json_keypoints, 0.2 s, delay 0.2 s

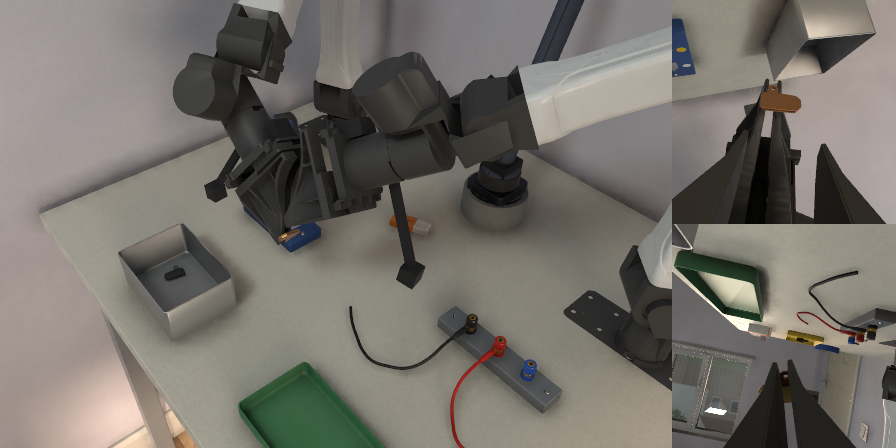R 367 -61 117, 7 85 -53, -92 -15 -37, 7. L 352 -21 164, 39 -76 -52, 89 17 42, 48. Camera 676 431 643, -47 -58 -66, -77 63 0
{"right": {"points": [358.9, -162.5, 179.7, 379.3, -58.6, 121.7, 354.5, -62.8, 111.8]}, "left": {"points": [305.8, 70.6, 225.8, 382.7, -15.1, 177.9, 322.0, -26.8, 149.6]}}

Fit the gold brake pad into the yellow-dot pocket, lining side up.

{"right": {"points": [358.9, -162.5, 179.8, 377.7, -58.9, 120.9, 356.2, -62.5, 112.4]}, "left": {"points": [313.7, 65.7, 205.7, 387.9, -19.1, 152.2, 325.3, -31.1, 127.8]}}
